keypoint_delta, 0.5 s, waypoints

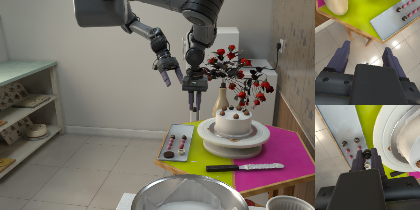R 139 406 1113, 0 100 0, 96 0 -28, 17. L 74 371 1377, 35 78 -51, -82 0 -57, 70. Base. Camera 553, -1 33 94, 100 3 0

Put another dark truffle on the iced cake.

R582449463505500500495500499 L501500500499500500499500500 B500500500
